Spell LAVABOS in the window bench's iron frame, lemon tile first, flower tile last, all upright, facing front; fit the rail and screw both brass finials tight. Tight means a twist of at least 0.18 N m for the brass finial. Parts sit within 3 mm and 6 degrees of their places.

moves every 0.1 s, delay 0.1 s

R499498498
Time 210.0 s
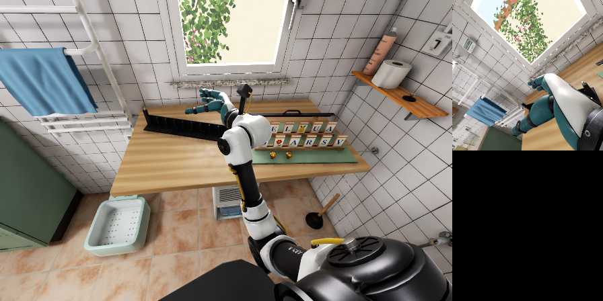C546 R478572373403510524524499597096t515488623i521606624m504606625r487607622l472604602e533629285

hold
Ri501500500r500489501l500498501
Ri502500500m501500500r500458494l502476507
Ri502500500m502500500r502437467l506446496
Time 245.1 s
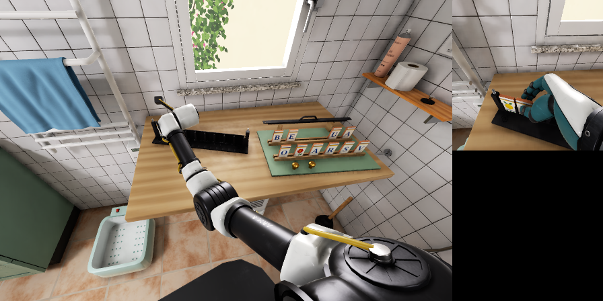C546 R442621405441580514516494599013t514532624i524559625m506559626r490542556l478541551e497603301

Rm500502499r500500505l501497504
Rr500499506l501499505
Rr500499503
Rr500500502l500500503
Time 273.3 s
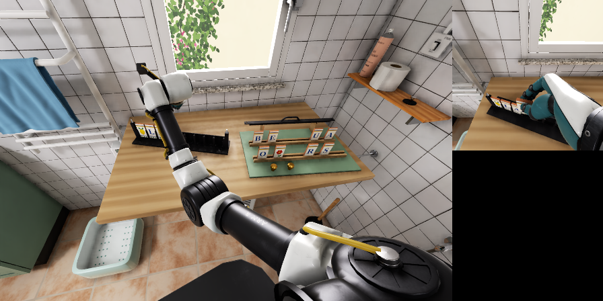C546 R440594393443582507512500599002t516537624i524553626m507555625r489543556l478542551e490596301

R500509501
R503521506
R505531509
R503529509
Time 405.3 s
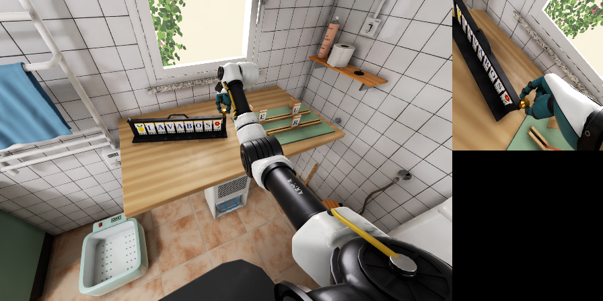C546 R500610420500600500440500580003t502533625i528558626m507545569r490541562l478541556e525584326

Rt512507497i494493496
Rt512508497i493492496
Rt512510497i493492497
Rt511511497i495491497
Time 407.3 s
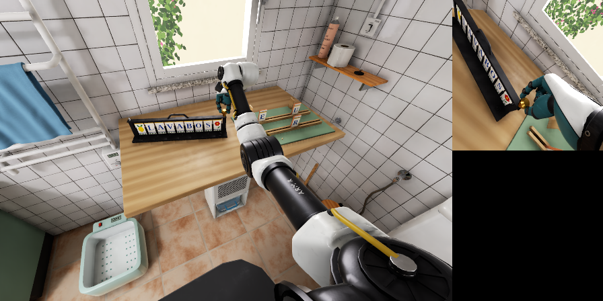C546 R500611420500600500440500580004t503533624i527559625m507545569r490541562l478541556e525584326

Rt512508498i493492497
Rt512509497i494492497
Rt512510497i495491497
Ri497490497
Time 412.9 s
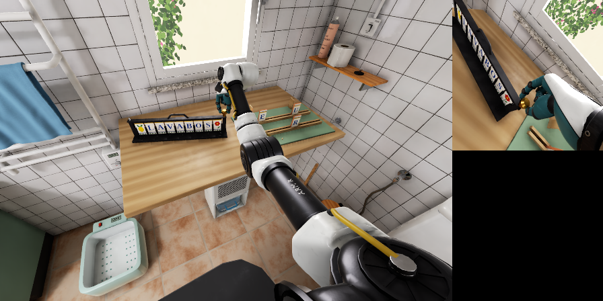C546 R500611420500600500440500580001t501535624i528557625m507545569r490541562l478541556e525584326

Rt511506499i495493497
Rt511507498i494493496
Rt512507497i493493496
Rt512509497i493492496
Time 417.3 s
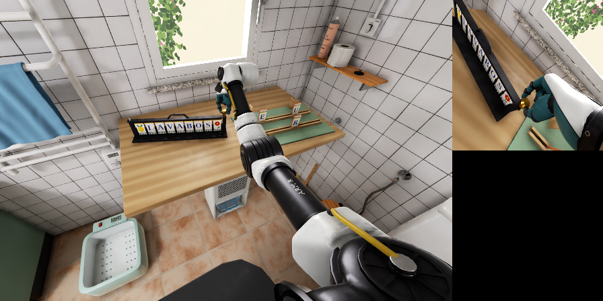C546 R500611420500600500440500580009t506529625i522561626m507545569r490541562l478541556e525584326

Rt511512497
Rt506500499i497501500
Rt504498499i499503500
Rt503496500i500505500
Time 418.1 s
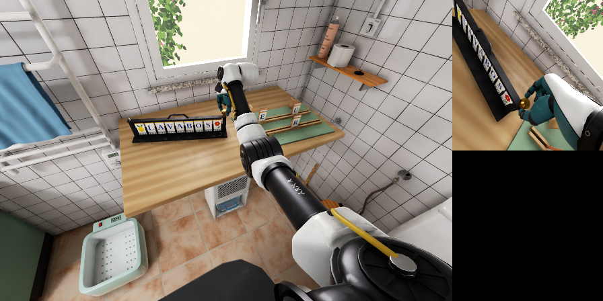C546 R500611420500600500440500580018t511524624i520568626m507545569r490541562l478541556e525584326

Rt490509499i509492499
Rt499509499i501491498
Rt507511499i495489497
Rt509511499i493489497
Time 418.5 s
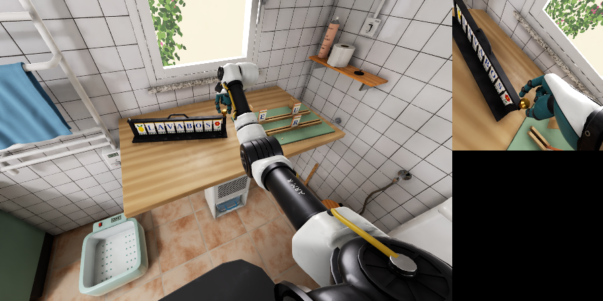C546 R500611420500600500440500580003t500534624i530558625m507545569r490541562l478541556e525584326

Rt510507500i495493498
Rt510506500i495493498
Rt511506499i495493497
Rt511507498i494493497
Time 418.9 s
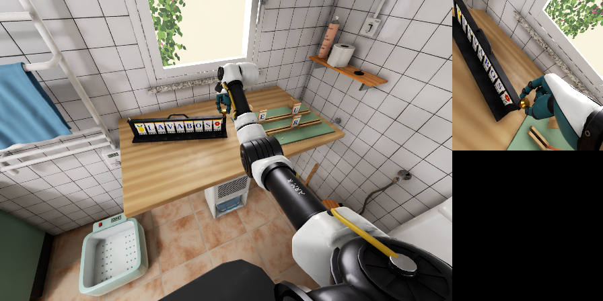C546 R500611420500600500440500580003t502533625i528558625m507545569r490541562l478541556e525584326

Rt512507498i493493497
Rt512508497i493492496
Rt512510497i494492497
Rt511511497i496491497
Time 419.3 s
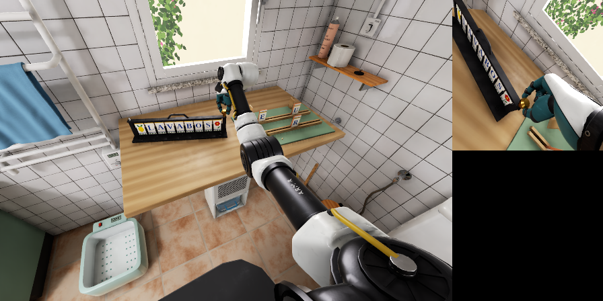C546 R500611420500600500440500580010t509528624i520562625m507545569r490541562l478541556e525584326

Ri498490497
Rt504500500i497502500
Rt503497499i498505500
Rt501496499i499505500
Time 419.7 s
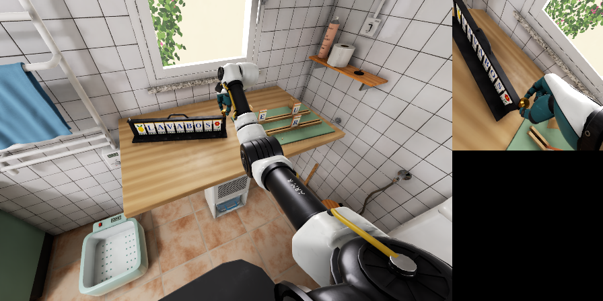C546 R500611420500600500440500580013t514527625i515564626m507545569r490541562l478541556e525584326

Rt496498500i505503500
Rt488501500i511499500
Rt484506500i515494500
Rt486508500i512492500
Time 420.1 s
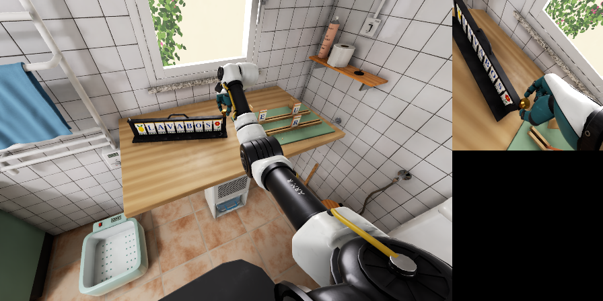C546 R500611420500600500440500580016t507525624i523567626m507545569r490541562l478541556e525584326

Rt495509500i504492499
Rt505511499i497490498
Rt510512499i493489497
Rt510507500
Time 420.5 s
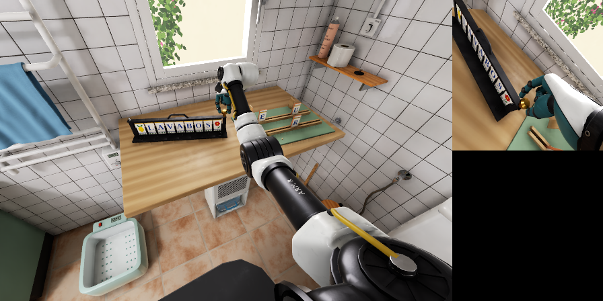C546 R500611420500600500440500580000t501535624i529557625m507545569r490541562l478541556e525584326

Rt509505500i495493498
Rt509505499i495493497
Rt510504499i495494497
Rt511505498i494493497
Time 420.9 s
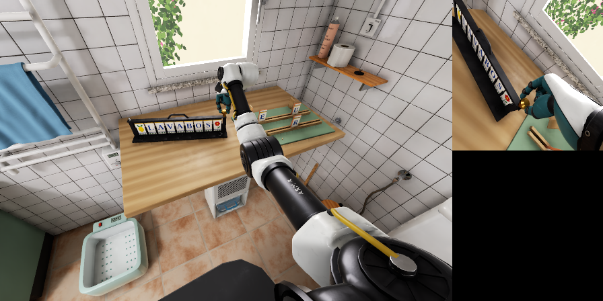C546 R500611420500600500440500580002t503534624i526558625m507545569r490541562l478541556e525584326

Rt512506498i494493497
Rt512508497i494492496
Rt511509497i494491497
Rt510511497
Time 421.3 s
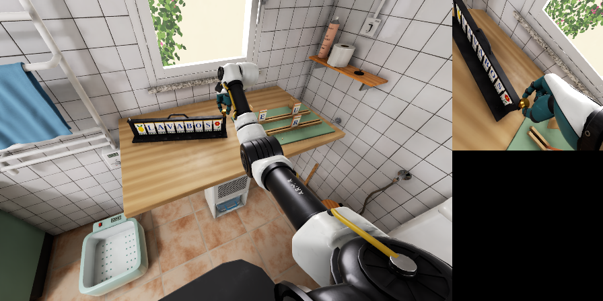C546 R500611420500600500440500580009t510529624i519563625m507545569r490541562l478541556e525584326

Rt505499500i497501500
Rt503497500i499503500
Rt502496500i499505500
Rt498497500i502503500
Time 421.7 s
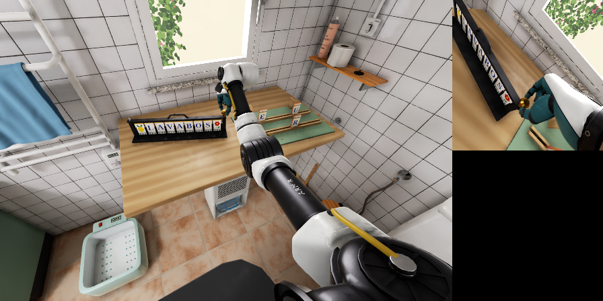C546 R500611420500600500440500580014t515526625i515565626m507545569r490541562l478541556e525584326

Rt491500500i509501500
Rt485504500i514496500
Rt485508500i514493500
Rt492509499i508492499
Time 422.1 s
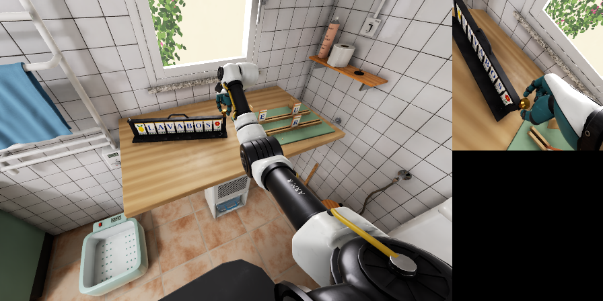C546 R500611420500600500440500580014t504526625i526566626m507545569r490541562l478541556e525584326

Rt501510499i500491498
Rt508511499i494489497
Rt509510499i493489497
Rt510506500i495493498
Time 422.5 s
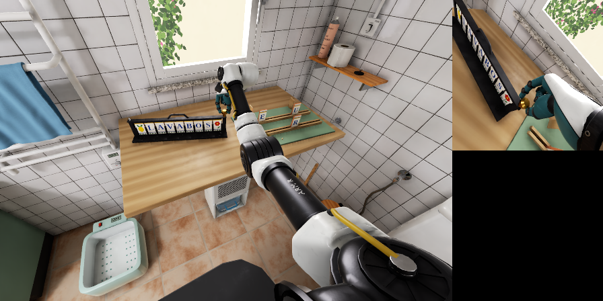C546 R500611420500600500440500580001t501535624i529557625m507545569r490541562l478541556e525584326

Ri495493498
Rt511506499i495493497
Rt512507498i494493497
Rt512508497i493493496
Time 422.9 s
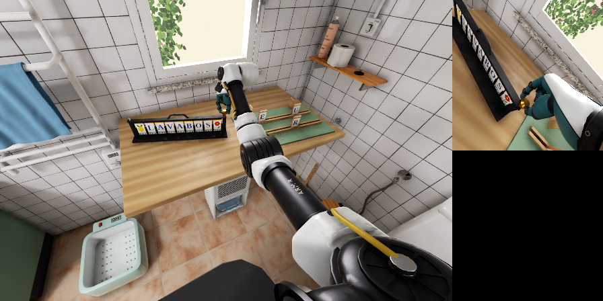C546 R500611420500600500440500580005t503532625i526559625m507545569r490541562l478541556e525584326

Rt513509497i493493497
Rt512510497i494491497
Rt511512497i496490497
hold
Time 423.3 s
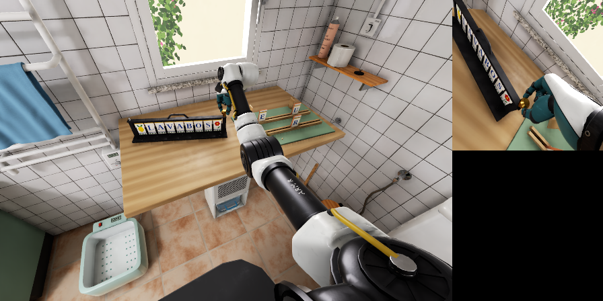C546 R500611420500600500440500580011t512528625i517563626m507545569r490541562l478541556e525584326

Rt504499500i499503500
Rt502496499i499505500
Rt500496500i500505500
Rt494498500i505502500
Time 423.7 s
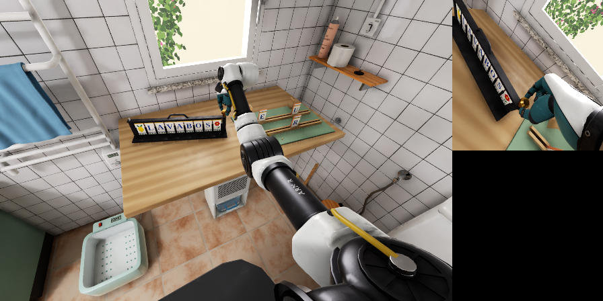C546 R500611420500600500440500580015t515525624i515566626m507545569r490541562l478541556e525584326

Rt487503500i512498500
Rt485507500i515494500
Rt489509500i511492500
Rt497509499i503491499
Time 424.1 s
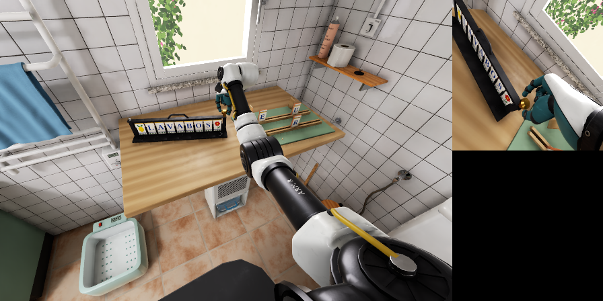C546 R500611420500600500440500580011t501528625i529564626m507545569r490541562l478541556e525584326

Rt505511499i496490498
Rt509511499i493489497
Rt510506500i495492498
Ri495493497
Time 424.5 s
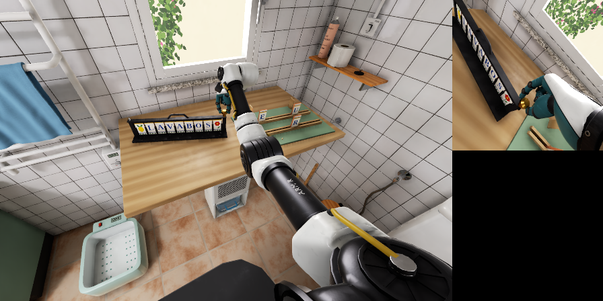C546 R500611420500600500440500580001t500535624i528557625m507545569r490541562l478541556e525584326

Rt511506499i495493497
Rt511506498i494493496
Rt512507498i494493497
Rt512508497i493492496
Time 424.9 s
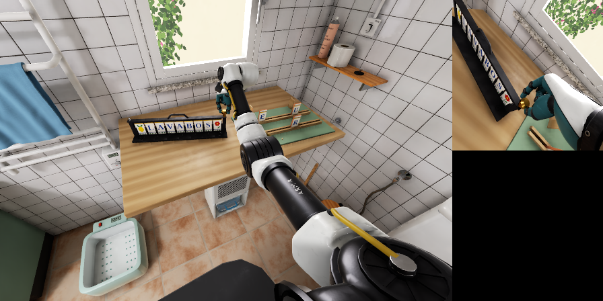C546 R500611420500600500440500580006t504531624i525560625m507545569r490541562l478541556e525584326

Rt512510497i494492497
Rt511511497i495491497
R499498498t510512497
R499498498t505500500i498501500
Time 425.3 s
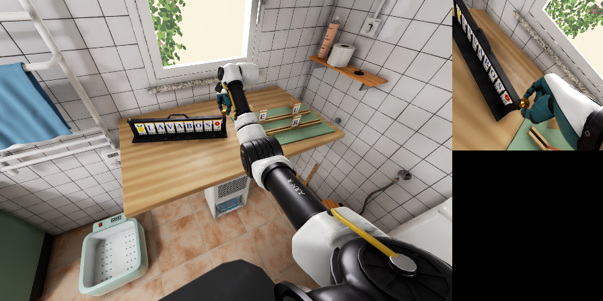C546 R500611420500600500440500580011t512528625i516563626m507545569r490541562l478541556e525584326

Rt503497499i499504500
Rt502496500i499505500
Rt497498500i503503500
Rt490501500i510500500
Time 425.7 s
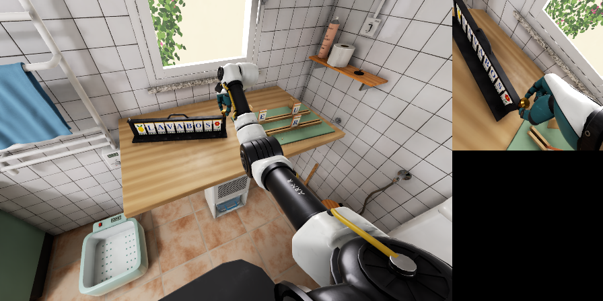C546 R499611420500600500440500580017t516524624i515567626m507545569r490541562l478541556e525584326

Rt484505500i514495500
Rt485508500i513493500
Rt493509499i506492499
Rt503511499i498491498
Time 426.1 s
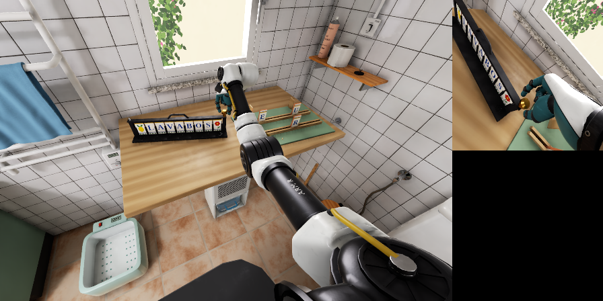C546 R500611420500600500440500580009t498529625i531562626m507545569r490541562l478541556e525584326

Rt509511499i493489497
Rt510506500
Rt509505500
Rt510505499
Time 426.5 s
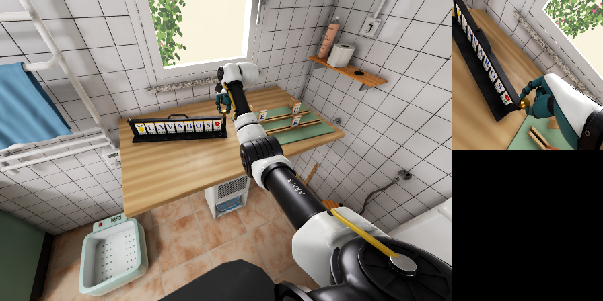C546 R500611420500600500440500580001t501535624i528558625m507545569r490541562l478541556e525584326

Rt510505498i495493497
Rt511505498i493493497
Rt512506498i493493497
Rt512508498i493492497
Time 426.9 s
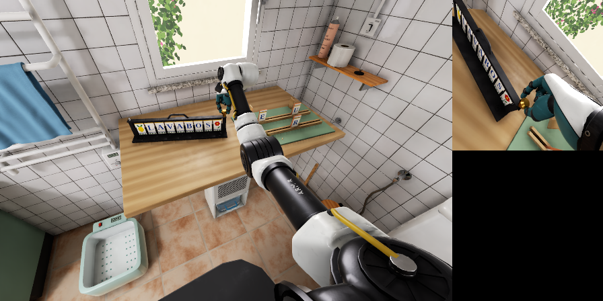C546 R500611420500600500440500580006t505531624i523560626m507545569r490541562l478541556e525584326

Rt512510497i495491497
Rt511512497
Rt506500500i498501500
Rt504498500i499503500
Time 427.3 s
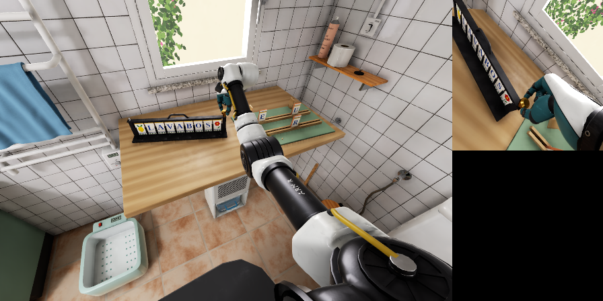C546 R500611420500600500440500580011t513528625i516563626m507545569r490541562l478541556e525584326

Rt503496500i499505500
Rt499497499i500504499
Rt492499499i506502499
Rt486504500i513497500
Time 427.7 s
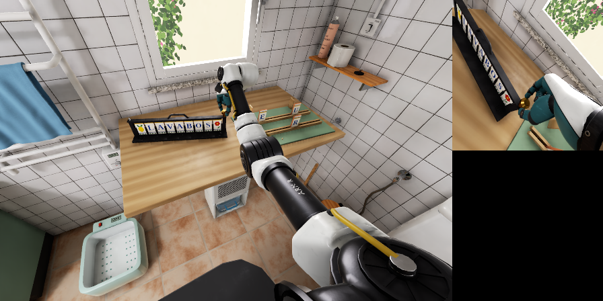C546 R500611420500600500440500580017t515524624i516568625m507545569r490541562l478541556e525584326

Rt485508500i515493500
Rt490509500i509492500
Rt499509500i501491499
Rt506511499i495489498
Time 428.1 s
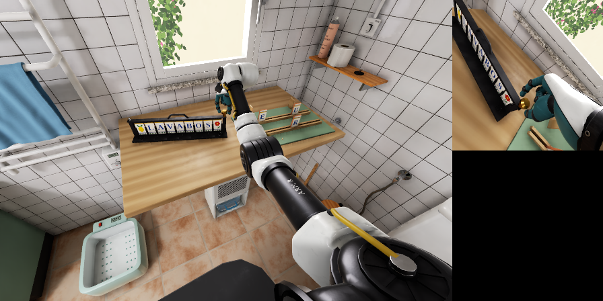C546 R500611420500600500440500580006t499531624i531561625m507545569r490541562l478541556e525584326

Rt509511499i493489497
Rt510507500i495493498
Rt510506499i495493497
Rt511506499i495493497
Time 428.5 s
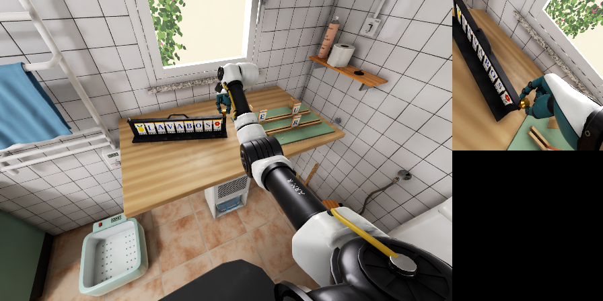C546 R500611420500600500440500580002t501534625i528558625m507545569r490541562l478541556e525584326

Rt511507498i494493497
Rt512508498i494493497
Rt512509497i493492496
Rt512510497i494492497
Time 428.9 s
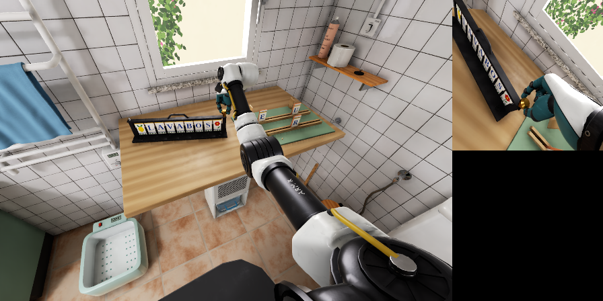C546 R500611420500600500440500580008t506530625i523561626m507545569r490541562l478541556e525584326

Rt511511497i495491497
Rt509512496
Rt504499499i498502500
Rt503496500i499505500
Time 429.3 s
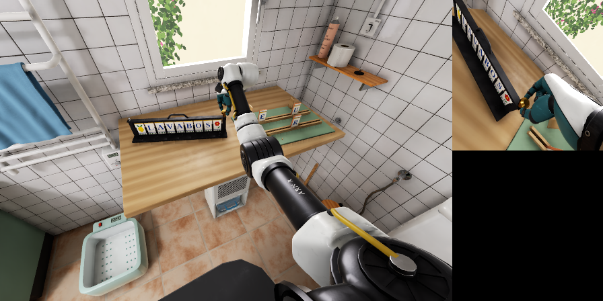C546 R500611420500600500440500580011t514528624i515563625m507545569r490541562l478541556e525584326

Rt502496500
R499498498t496498500i505503500
Rt488502500i511499500
Rt484506500i515495500
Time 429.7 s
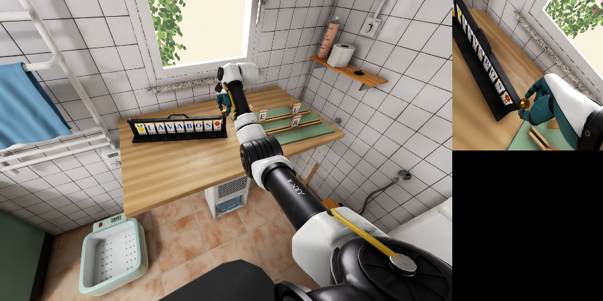C546 R500611420500600500440500580018t513524624i518568626m507545569r490541562l478541556e525584326

Rt486508500i512493500
Rt495509499i504492499
Rt504511499i497490498
Rt510512499i494488497
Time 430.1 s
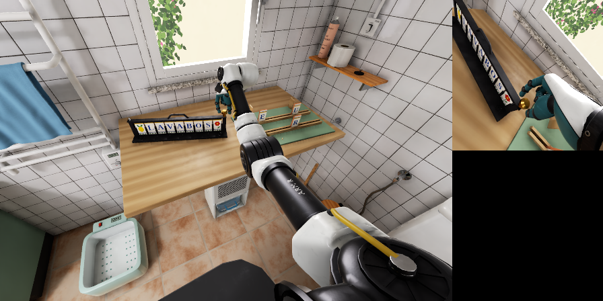C546 R500611420500600500440500580004t498533624i531559625m507545569r490541562l478541556e525584326

Rt511507500i495492498
Rt510506500i495493498
Rt510506499i494493497
Rt511506499i494493497
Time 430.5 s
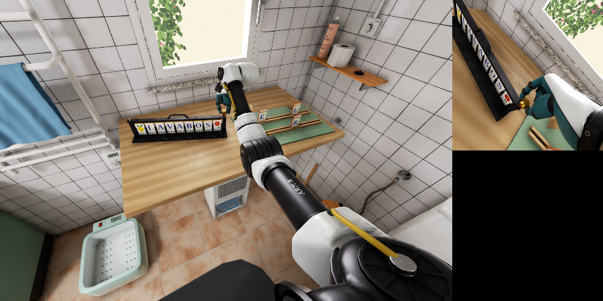C546 R500611420500600500440500580003t502534625i528558626m507545569r490541562l478541556e525584326

Rt512507498i494493497
Rt512508497i493492496
Rt513509497i494492496
Rt512511497i495491497
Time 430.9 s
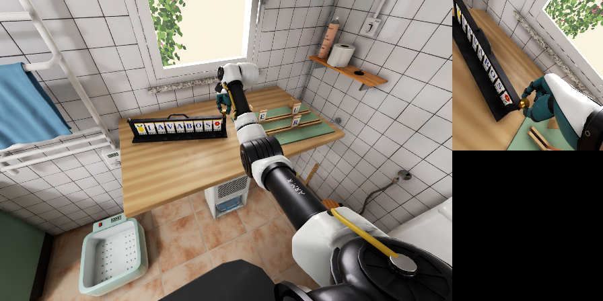C546 R500611420500600500440500580009t507529624i521562626m507545569r490541562l478541556e525584326

Rt510512497
Rt505500499i497501500
Rt503497500i498504500
Rt503496500i499505500
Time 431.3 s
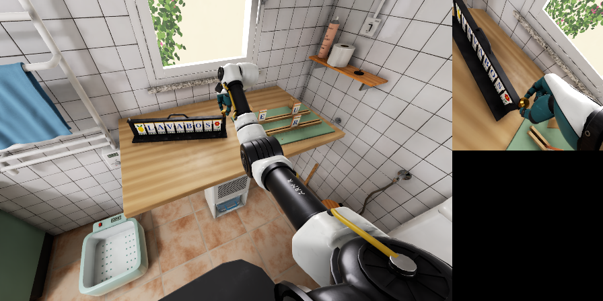C546 R500611420500600500440500580013t514527624i515564626m507545569r490541562l478541556e525584326

Rt498498500i502504500
Rt491500500i508501500
Rt485504500i514496500
Rt485508500i514492500
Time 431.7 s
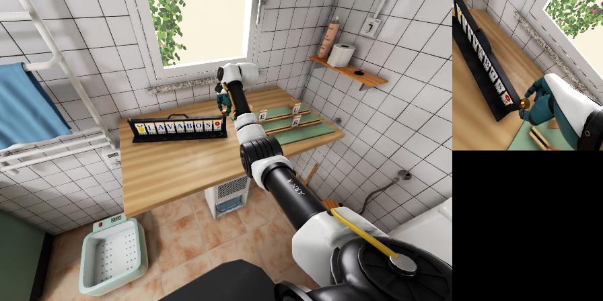C546 R500611420500600500440500580017t510524625i520568626m507545569r490541562l478541556e525584326

Rt492509499i508492499
Rt501510499i500491498
Rt508511499i494489497
Rt509510499i493489497
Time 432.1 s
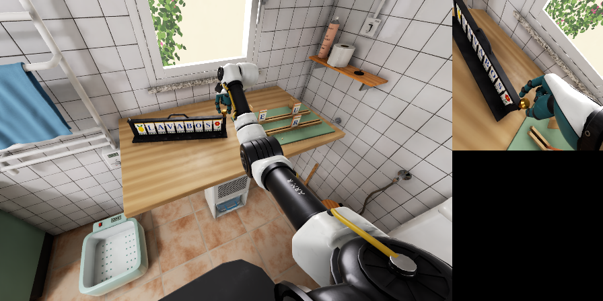C546 R500611420500600500440500580001t500535624i530557625m507545569r490541562l478541556e525584326

Rt509506500i495493498
Rt509505500i495493498
Rt510505499i495494497
Rt510505498i494494497
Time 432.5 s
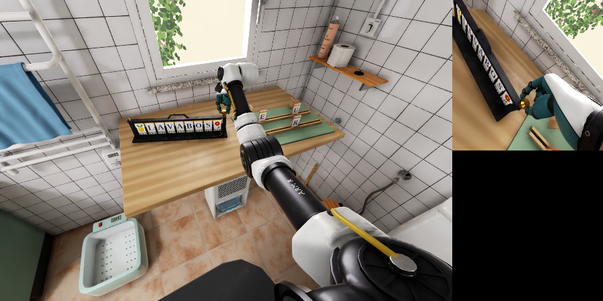C546 R500611420500600500440500580001t503535625i527558625m507545569r490541562l478541556e525584326

Rt511506498i494493497
Rt512507497i494493497
Rt511509497i494492497
Rt510510497
